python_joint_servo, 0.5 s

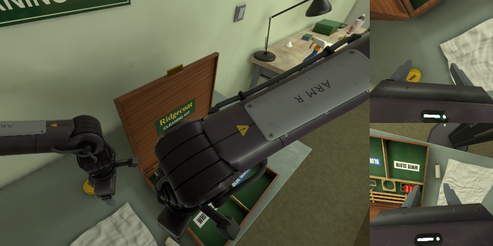R joints 118 11 -99 132 -69 18 155, 258 1 239, -1 -1 -100, -84 54 0, 55. L joints 103 52 -126 119 -67 -9 -105, 393 248 101, 4 8 -100, -98 -20 -5, 90. Torso joints 827. Base. Head 0 46. Camera 136 2 689, 70 0 -72, 0 -100 0
right.servo_j([2.058, 0.190, -1.735, 2.305, -1.196, 0.316, 2.703])
right.gripper.move(0.055)
left.servo_j([1.804, 0.908, -2.197, 2.077, -1.175, -0.154, -1.829])
left.gripper.move(0.090)
torso.move(0.827)
base.move(0.000, 0.000, 0.000)
head.move(0.001, 0.798)

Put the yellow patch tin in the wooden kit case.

right.servo_j([2.053, 0.190, -1.742, 2.306, -1.193, 0.308, 2.701])
left.servo_j([1.820, 1.154, -2.165, 1.831, -1.196, -0.009, -2.525])
torso.move(0.829)
head.move(-0.001, 0.798)
